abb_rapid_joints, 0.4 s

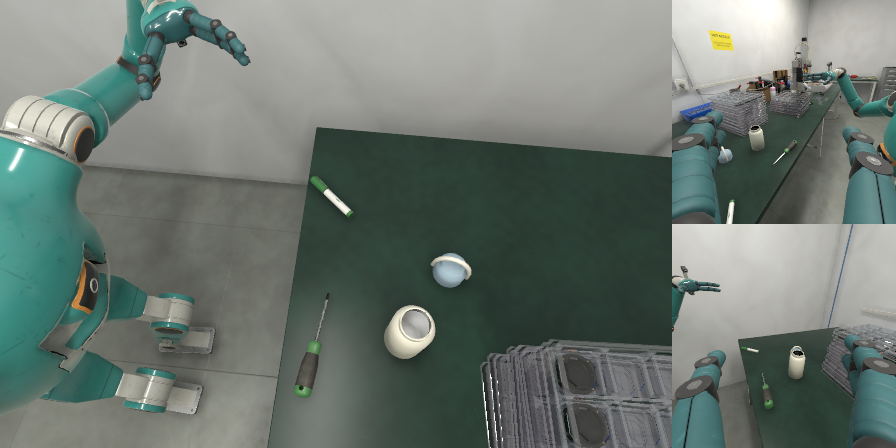R joints 47 57 38 115 -64 74 -120, 475 -265 1101, 44 90 -7, 90 -43 12, 126, tips 0 -75 146, 12 74 147, -12 74 147. L joints 14 62 74 130 -44 68 -113, 329 299 1134, 53 -85 -7, -85 -52 -11, 126, tips 0 75 145, 12 -74 147, -12 -74 147. Torso joints 342. Camera 574 -141 1537, -3 46 -89, 100 9 2
T_ROB_R: MoveAbsJ [47.4,56.5,37.9,114.9,-64.0,74.2,-119.8], vmax, fine, tool0;
T_ROB_R: g_MoveTo 126.1;
T_ROB_R: Set_thumb [0.0,-74.9,145.6];
T_ROB_R: Set_index [11.5,73.6,146.8];
T_ROB_R: Set_middle [-11.5,73.6,146.8];
T_ROB_L: MoveAbsJ [13.5,61.7,74.3,130.5,-44.1,67.7,-113.5], vmax, fine, tool0;
T_ROB_L: g_MoveTo 126.1;
T_ROB_L: Set_thumb [0.0,75.2,145.4];
T_ROB_L: Set_index [11.5,-74.1,146.5];
T_ROB_L: Set_middle [-11.5,-74.1,146.5];
Set_torso [342.2];

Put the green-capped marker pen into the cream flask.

T_ROB_L: MoveAbsJ [13.4,62.0,72.0,130.1,-45.8,67.3,-114.5], vmax, fine, tool0;
T_ROB_L: g_MoveTo 110.2;
T_ROB_L: Set_thumb [0.0,62.9,145.5];
T_ROB_L: Set_index [11.5,-61.8,146.6];
T_ROB_L: Set_middle [-11.5,-61.8,146.6];
